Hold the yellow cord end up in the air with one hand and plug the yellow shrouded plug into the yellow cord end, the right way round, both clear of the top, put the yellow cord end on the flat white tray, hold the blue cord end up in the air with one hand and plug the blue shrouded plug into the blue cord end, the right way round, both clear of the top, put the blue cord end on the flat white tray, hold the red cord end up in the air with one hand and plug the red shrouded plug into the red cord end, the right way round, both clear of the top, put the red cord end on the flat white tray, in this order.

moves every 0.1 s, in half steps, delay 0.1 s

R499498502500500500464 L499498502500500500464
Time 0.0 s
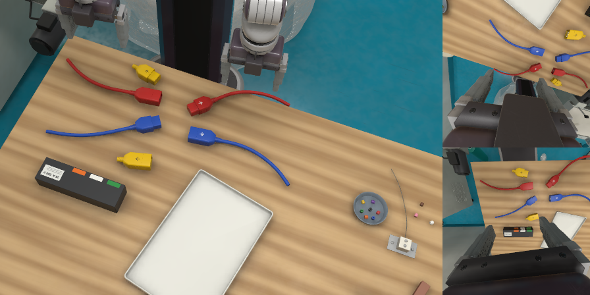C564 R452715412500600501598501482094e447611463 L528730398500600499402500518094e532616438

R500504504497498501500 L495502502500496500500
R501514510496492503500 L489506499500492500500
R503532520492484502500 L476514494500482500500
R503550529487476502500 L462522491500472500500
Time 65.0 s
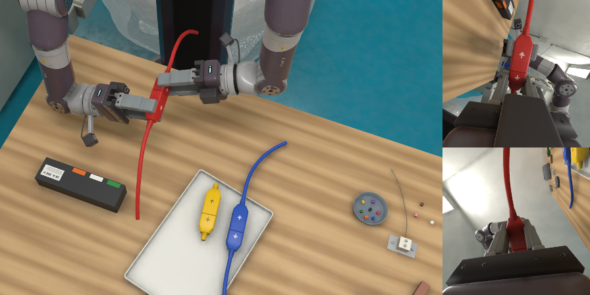C564 R481748390592474471530595508033e430696424 L482745403404528506472404492033e538661408

R498518499e499520497 L502516505e502522505
hold
hold
L501496507
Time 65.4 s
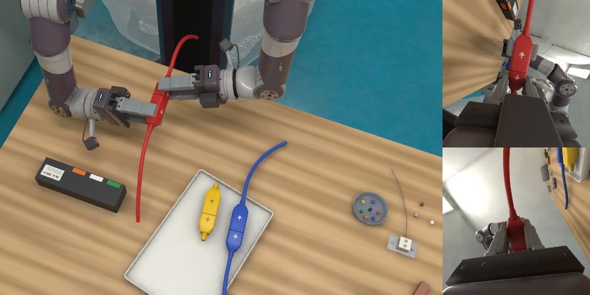C564 R481750390592474471530595508033e430698423 L482748403404528506472404492033e538663409

hold
R496498498501502498523
R496498498
R497500501
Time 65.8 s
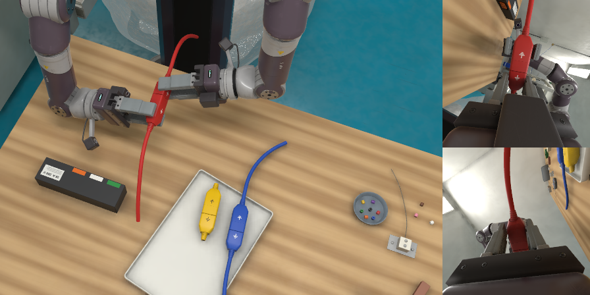C564 R481750389592473470531595508056e430699423 L482748404404528507472404492033e538663408

R498500504
hold
hold
L499498502497500501500
L500498500
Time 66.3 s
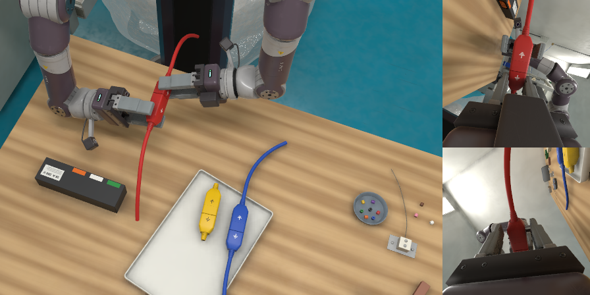C564 R480750389591473470531595508056e430699423 L482748404404528507472404493033e538663408

R498500504 L500496500498500499500
R482504508 L502492496493498496500
R460508515 L502488492485494490500
R457498516 L501484485479492484500
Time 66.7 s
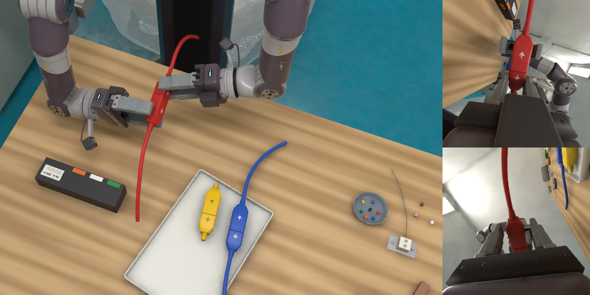C564 R478751390591473470531595508056e426700424 L483747403405530504470405496033e538660410

R470478513 L502482479472490480500
R493456505499502502500 L504480475470490479500
R515442497 L507480474471490478500
R522450496500502500500 L508484473472490476500
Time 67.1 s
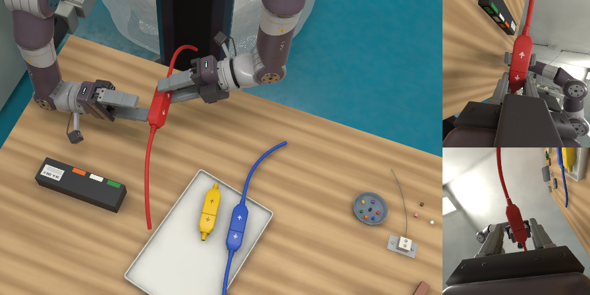C564 R473745392591474469530595508056e424691425 L483743398410543490456411512033e536649416

R514470499 L506486472472490476500
R504486500 L505488471473490474500
L505488469473490474500
L509492466474490472500
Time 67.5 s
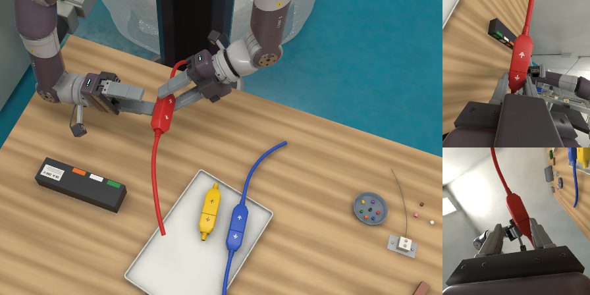C564 R476739391591474468530595508056e426688424 L485741391421556473439425525033e531640422

L511496463475490471500
L510498460478490470500
L510500456480488469500
L511504451480488469500
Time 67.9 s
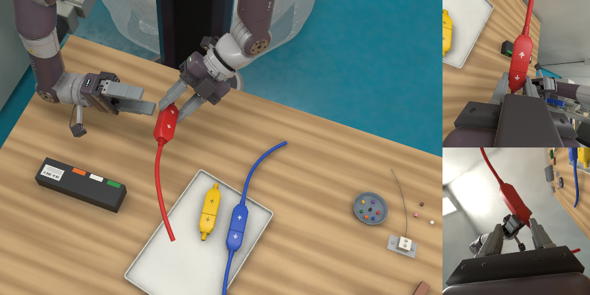C564 R476739391591473468530595508056e426688424 L487740382437565457422445531033e526636427

L512506445481488467500
L515510438489486465500
L517512427494486465500
L515518417500488466500
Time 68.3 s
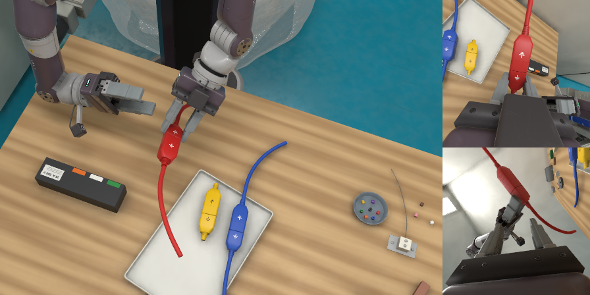C564 R476739391591473468530595508056e426688424 L490743369459574446409469527033e520637427

L513526409507488465500
L508536409514490466500
L504546413517490468500
L503554422518492471500
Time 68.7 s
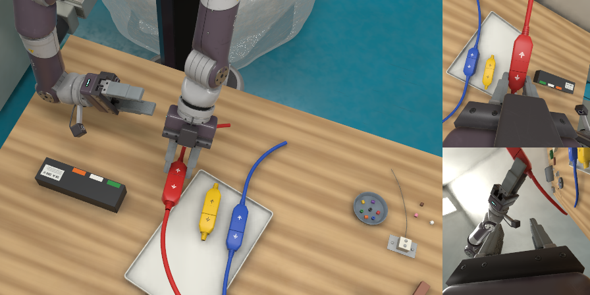C564 R476740391591473468530595508056e426688424 L492751350483585451402491518033e514649419

L499558431521498477500
L493564451524504486500
L487568466523510494500
L488566480518512501500
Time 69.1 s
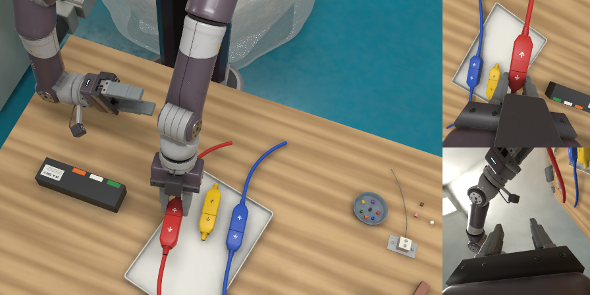C564 R476740391591473468530595508056e426688424 L491764337496595468402502518033e511673409

L494560490510510503500
L497546496
L500532500499500502500
L502516501
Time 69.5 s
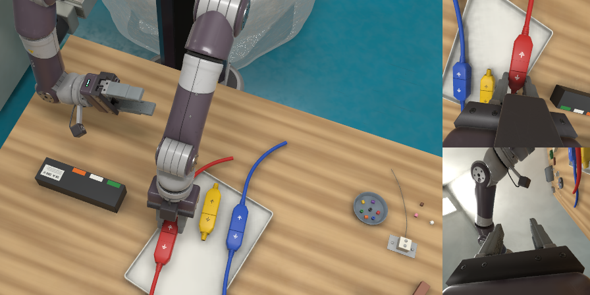C564 R476740391591473468530595508056e426688424 L489776335494597475403500524033e511687407

hold
L502500501
hold
hold
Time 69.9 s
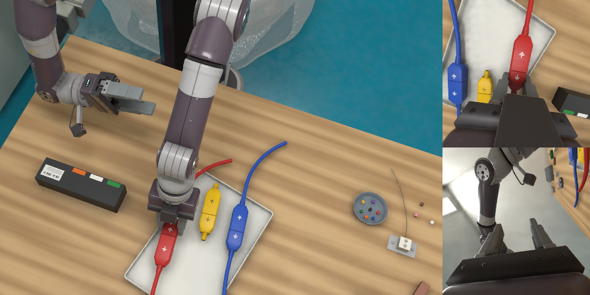C564 R476740391591473468531595508056e426688424 L489778335493597475403499524033e511688407

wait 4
L503496504
hold
hold
L502498501
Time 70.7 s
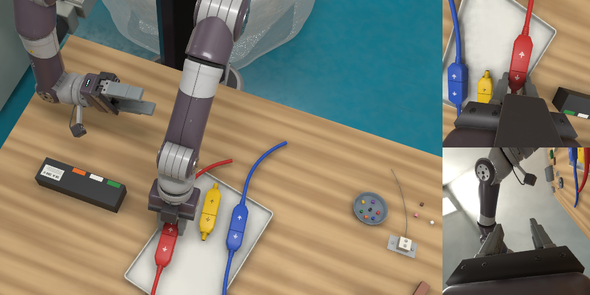C564 R476740391591473468531595508056e426688424 L489778335493597475403500524033e511687407

L506504497501498498500
L511512492501496498500
L510522494501496498500
L508528498
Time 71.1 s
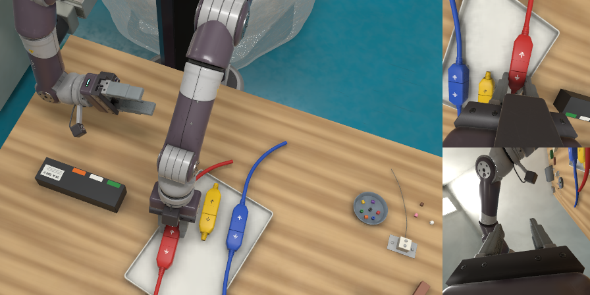C564 R476740391591473468530595508056e426688424 L491780333495597476402500522033e512694407

L504526500
L504518502
L503512504
L501508503
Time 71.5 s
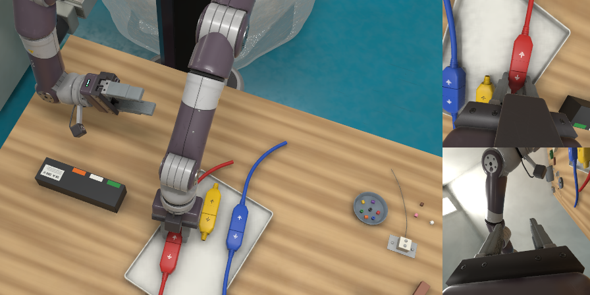C564 R476739391591473468530595508056e426688424 L491786333495597476402501521033e512700407

L500504504
hold
hold
L501498503500500500500
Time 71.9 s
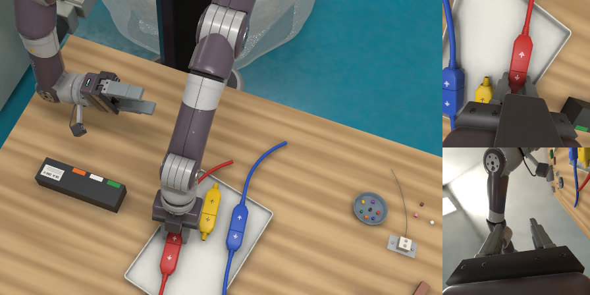C564 R476739391591473468530595508056e426688424 L491786332495597475402500521033e512701407

hold
R502498501
hold
hold
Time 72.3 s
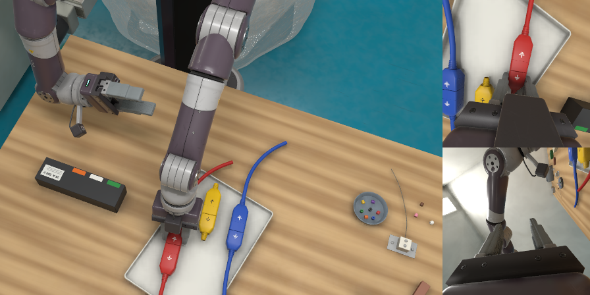C564 R476740391591473468531595508056e426688424 L491786332495597475402501521033e512701407

L501496503
hold
hold
hold
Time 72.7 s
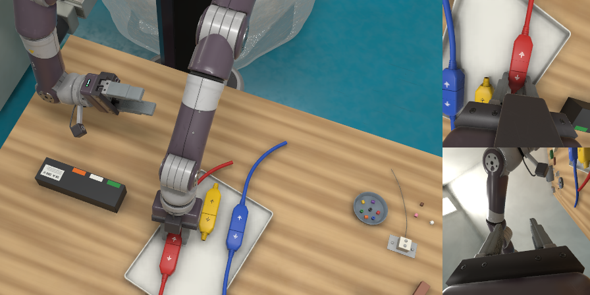C564 R476740391591473468531595508056e426688424 L491786332495597475402501521033e512701407

L502498505500500500512
hold
hold
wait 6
L502498505501500498500
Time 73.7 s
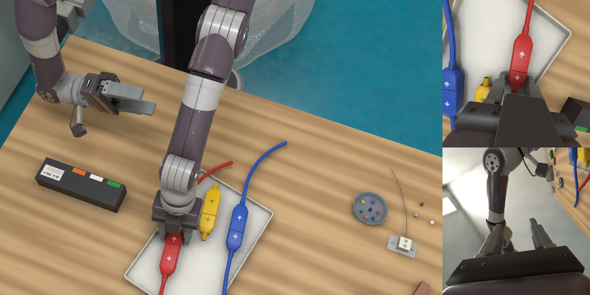C564 R476740391591473468531595508056e426688424 L491786332495597475402501521045e512701407

hold
L502496505500500500500
hold
hold
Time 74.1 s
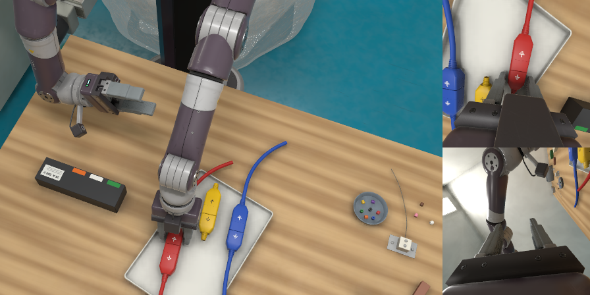C564 R476739391591473468531595508056e426688424 L491786333496597476402501521045e512701407

L502492505
L502484508
L503464511
L505442512
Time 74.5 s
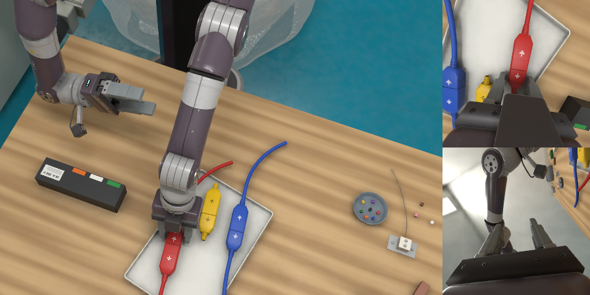C564 R476740391591473468531595508056e426688424 L491784333496597476402501521045e512694407

L506426519
L509422530
L512424541
L515432544
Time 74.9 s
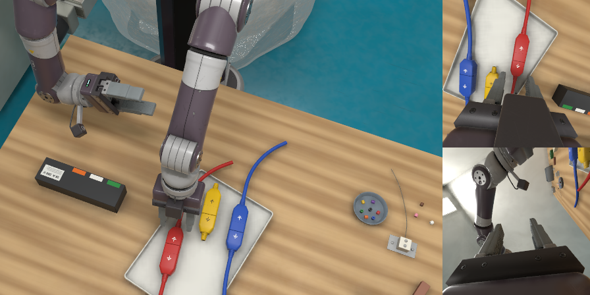C564 R476740391591473468531595508056e426688424 L493769338496597475402501521045e513672409

L511450538
L507468524
L504484514
hold
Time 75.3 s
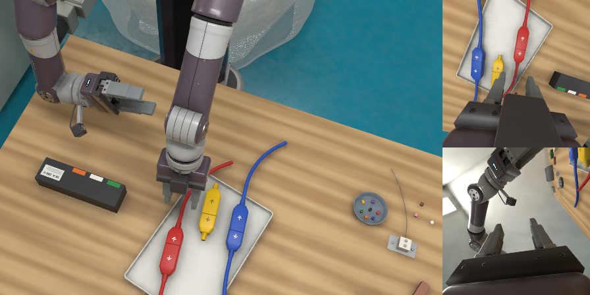C564 R476739391591473468531595508056e426688424 L494759344496597475402501521045e514662412

hold
hold
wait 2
L500498500
hold
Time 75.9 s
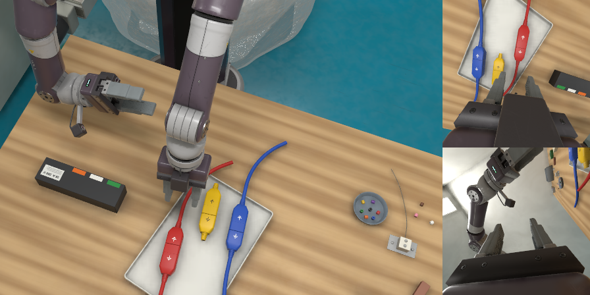C564 R476739391591473468530595508056e426688424 L495759344496597476402501521045e514662412

L500498500
hold
hold
hold
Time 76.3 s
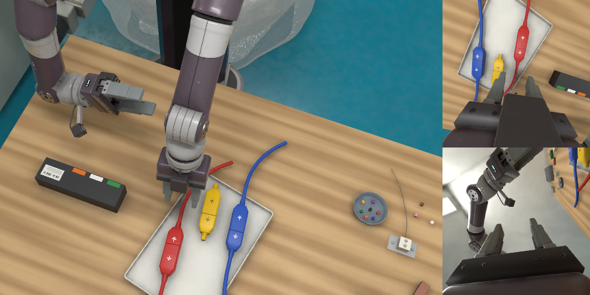C564 R476740391591473468531595508056e426688424 L494759344496597476402501521045e514662412

hold
hold
hold
hold
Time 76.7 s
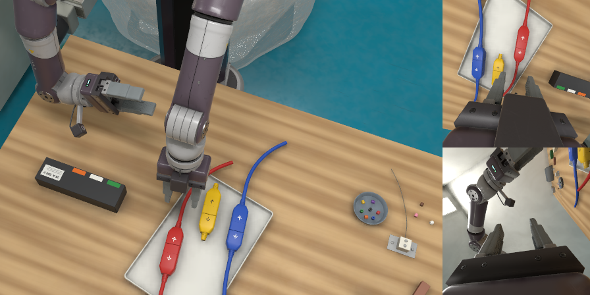C564 R476740391591473468531595508056e426688424 L494759344496597476402501521045e514662412

hold
hold
hold
hold
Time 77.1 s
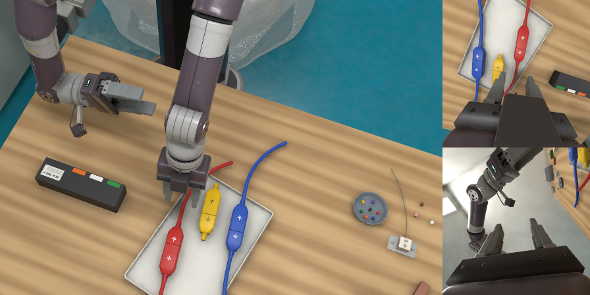C564 R476740391591473468531595508056e426688424 L494759344496597476402501521045e514662412

done
